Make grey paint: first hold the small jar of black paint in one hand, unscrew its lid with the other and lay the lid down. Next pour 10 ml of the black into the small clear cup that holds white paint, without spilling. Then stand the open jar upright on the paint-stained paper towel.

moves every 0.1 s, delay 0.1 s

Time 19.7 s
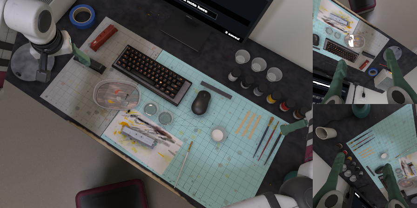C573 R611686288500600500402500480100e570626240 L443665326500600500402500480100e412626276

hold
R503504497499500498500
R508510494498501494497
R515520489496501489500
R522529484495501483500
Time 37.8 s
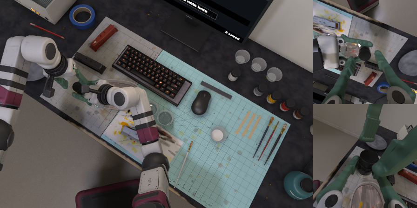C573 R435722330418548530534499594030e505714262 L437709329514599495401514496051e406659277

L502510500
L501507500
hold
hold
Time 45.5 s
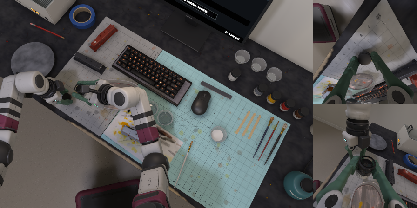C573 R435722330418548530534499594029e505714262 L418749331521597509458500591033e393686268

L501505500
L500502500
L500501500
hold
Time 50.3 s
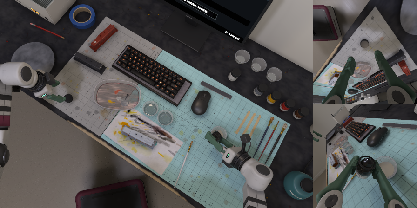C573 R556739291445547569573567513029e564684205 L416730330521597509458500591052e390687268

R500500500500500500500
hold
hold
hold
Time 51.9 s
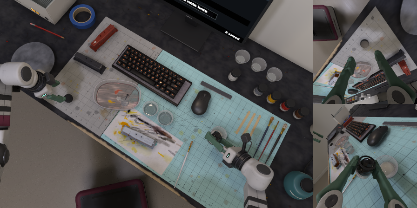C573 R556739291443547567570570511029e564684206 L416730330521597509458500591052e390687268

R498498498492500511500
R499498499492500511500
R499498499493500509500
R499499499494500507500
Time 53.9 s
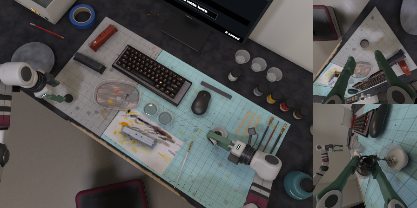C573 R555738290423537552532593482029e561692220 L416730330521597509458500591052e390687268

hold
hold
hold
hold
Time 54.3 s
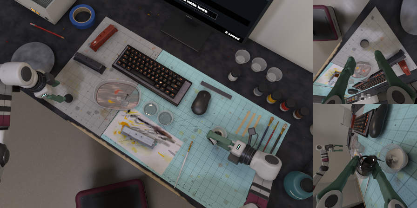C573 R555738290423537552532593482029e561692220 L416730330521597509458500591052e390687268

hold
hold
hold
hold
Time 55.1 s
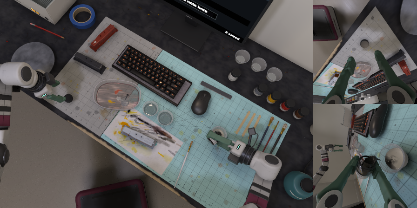C573 R555738290423537552532593482029e561692220 L416730330521597509458500591052e390687268

hold
hold
hold
R499500500501500498500
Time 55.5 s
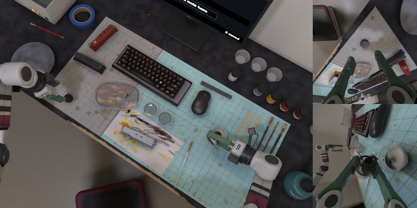C573 R555738290423537552532593482029e561692220 L416730330521597509458500591052e390687268

R499500500503500495500
R500499500506500493500
R501499499508500490500
R501499500509500488500
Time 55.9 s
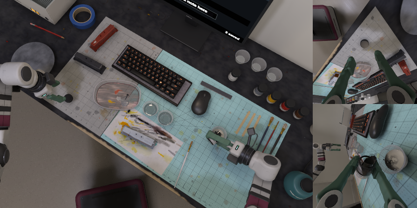C573 R555738290426539554538591486029e562691218 L416730330521597509458500591052e390687268

R500500500510500488500
R501500500509500489500
R501500500507500492500
R500500500504500495500
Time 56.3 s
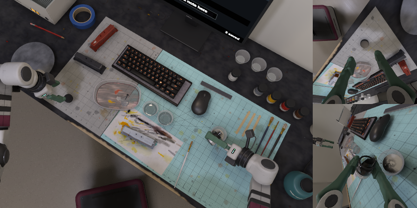C573 R555738290433544560554584498029e564687211 L416730330521597509458500591052e390687268

R500500500502501498500
hold
R500500500500500500500
hold
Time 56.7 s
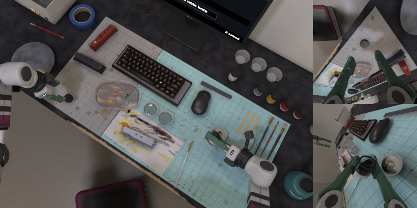C573 R555738290435545562558582501029e564686210 L416730330521597509458500591052e390687268

hold
hold
hold
hold
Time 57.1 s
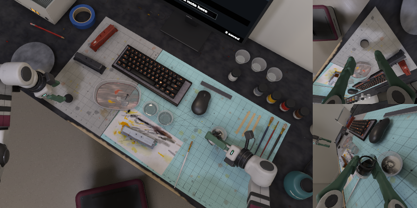C573 R555738290435545562558582501029e564686210 L416730330521597509458500591052e390687268

hold
hold
hold
hold
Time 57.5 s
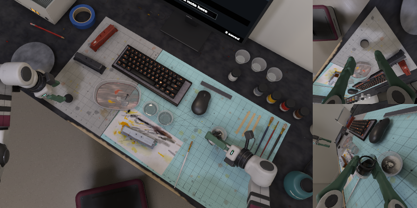C573 R555738290435545562558582501029e564686210 L416730330521597509458500591052e390687268

hold
hold
hold
hold
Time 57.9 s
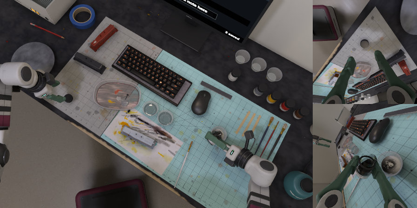C573 R555738290435545562558582501029e564686210 L416730330521597509458500591052e390687268

hold
hold
hold
hold
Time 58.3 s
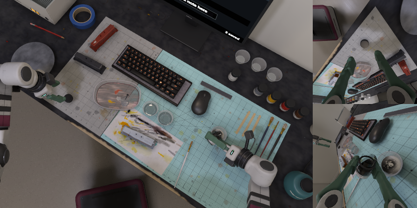C573 R555738290435545562558582501029e564686210 L416730330521597509458500591052e390687268

hold
hold
hold
hold
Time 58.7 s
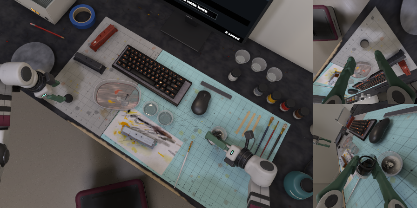C573 R555738290435545562558582501029e564686210 L416730330521597509458500591052e390687268

hold
hold
hold
R500500500502500498500
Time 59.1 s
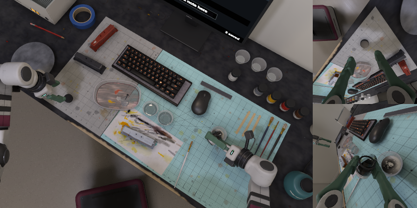C573 R555738290435545562558582501029e564686210 L416730330521597509458500591052e390687268

R501501500504500495500
R501501500506500492500
R501501501508500490500
R502501502509500488500
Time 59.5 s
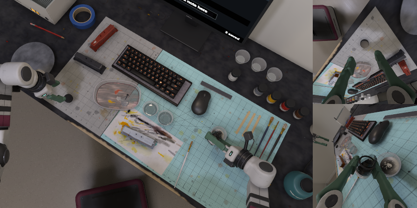C573 R555739291438546564563577506029e564685208 L416730330521597509458500591052e390687268

R502501501510500487500
R502500501510500487500
R502500502510500487500
R497499502510499488500
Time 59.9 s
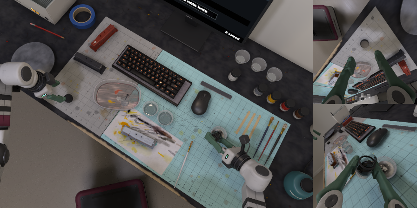C573 R556739291447547571577562516029e564683204 L416730330521597509458500591052e390687268

R489497501511498488500
R475493499511496489500
R462488497511493489500
R456486493510493489500
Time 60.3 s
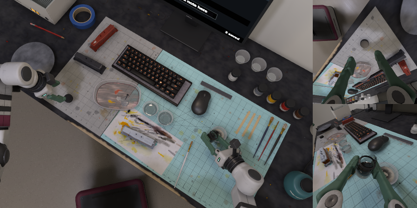C573 R551738292453544577586543528029e563683199 L416730330521597509458500591052e390687268

R454487488509494489500
R458492481508496488500
R462498475507499488500
R464505473507501490500
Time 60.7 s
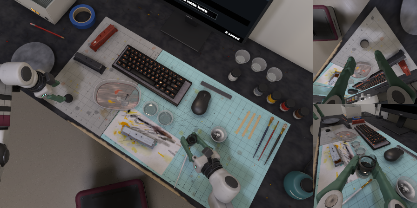C573 R532733287455542579589522539029e558684188 L416730330521597509458500591052e390687268

R465511475507501493500
R463515480507499495500
R462517485506498496500
R471520491504498497500
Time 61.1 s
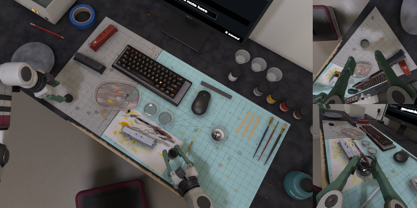C573 R516737277463537585592505538029e536696173 L416730330521597509458500591052e390687268

R481522495502497499500 L500500500
R491522498501498500500
R497519499
R499514499
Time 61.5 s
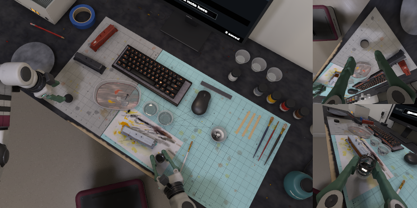C573 R507745274463534587592500539029e520703172 L416730330521597510458500591052e390687268

R500510499
R500506500
R500503500
R500501500
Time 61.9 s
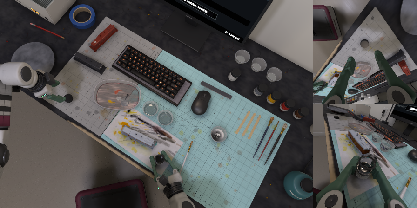C573 R507750274463534586592500540029e519705173 L416730330521597509458500591052e390687268

hold
hold
hold
hold
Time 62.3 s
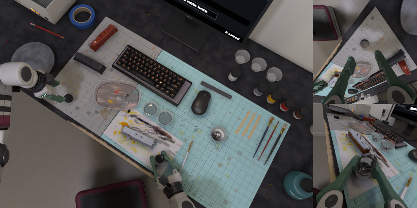C573 R507750274463534586592500540029e519705174 L416730330521597509458500591052e390687268

hold
hold
hold
hold
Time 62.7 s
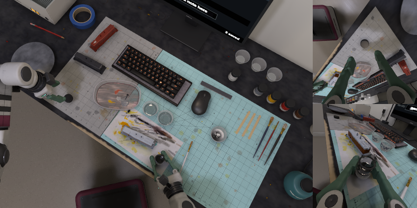C573 R507750274463534586592500540029e519705174 L416730330521597509458500591052e390687268

hold
hold
hold
hold
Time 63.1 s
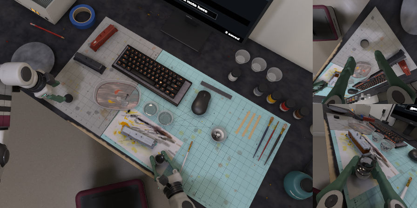C573 R507750274463534586592500540029e519705174 L416730330521597509458500591052e390687268

hold
hold
hold
hold
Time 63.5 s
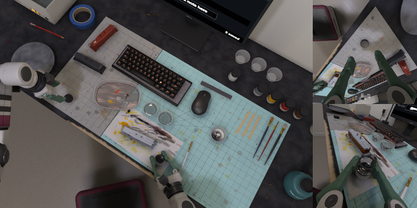C573 R507750274463534586592500540029e519705174 L416730330521597509458500591052e390687268

hold
hold
hold
hold
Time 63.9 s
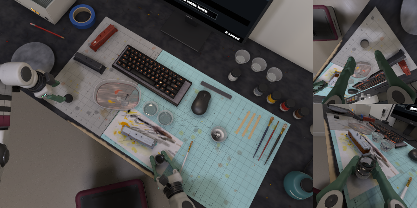C573 R507750274463534586592500540029e519705174 L416730330521597509458500591052e390687268

hold
R500500500500499500527
hold
hold
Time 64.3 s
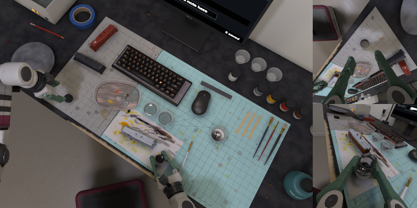C573 R507750274462534586592500540029e519705174 L416730330521597509458500591052e390687268

hold
hold
hold
hold
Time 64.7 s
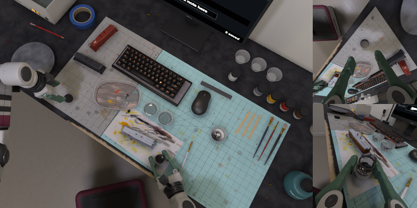C573 R507750274462534586591500540043e519705174 L416730330521597509458500591052e390687268

hold
R500499499
R501497496
R503493492
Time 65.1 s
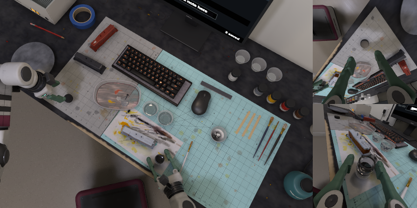C573 R507750274462534586591500540056e519705174 L416730330521597509458500591052e390687268

R505489489
R506486488
R505483488
R504479489
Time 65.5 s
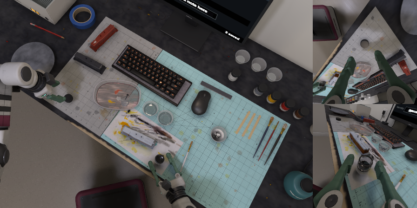C573 R509746270462534586591500541056e521700169 L416730330521597509458500591052e390687268

R503476492
R502473495
R502470497
R501472499
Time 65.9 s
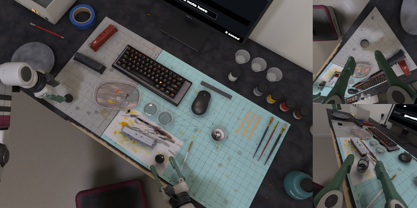C573 R510735266462535586591500541056e525692164 L416730330521597509458500591052e390687268

R499479500
R499488500
hold
hold
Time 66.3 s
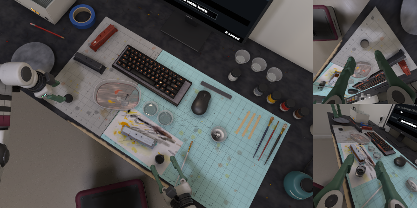C573 R511726265462534586591500541056e530686162 L416730330521597509458500591052e390687268

hold
hold
hold
hold
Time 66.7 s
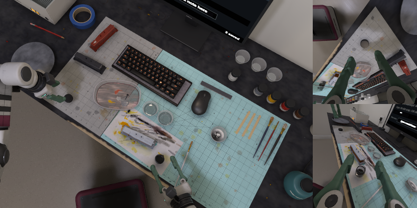C573 R511726265462534586591500540056e530686162 L416730330521597509458500591052e390687268

hold
hold
hold
hold
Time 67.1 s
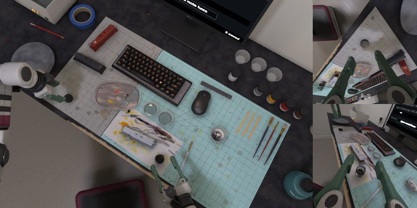C573 R510726265462534586591500540056e529686162 L416730330521597509458500591052e390687268

hold
hold
hold
hold
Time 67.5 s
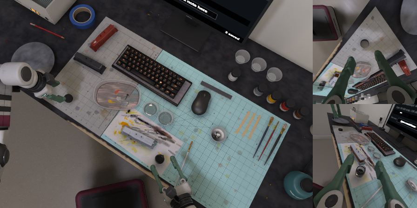C573 R510726265462534586591500540056e529686162 L416730330521597509458500591052e390687268

hold
hold
hold
hold
